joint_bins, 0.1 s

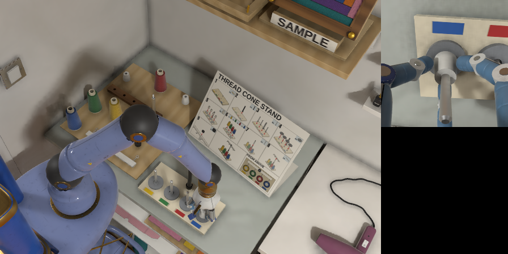R joints 54 37 1 112 -2 30 -115, 317 -347 57, 0 -1 -100, 45 89 -1, 32, tips 0 -24 146, 21 12 146, -20 12 146. Torso joints 581. Base. Camera -275 -647 1439, 50 32 -80, 59 -81 4

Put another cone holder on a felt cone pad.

129 119 129 128 128 137 128 76 128 128 128 128 128 128 128 128 128 128 128 128 128
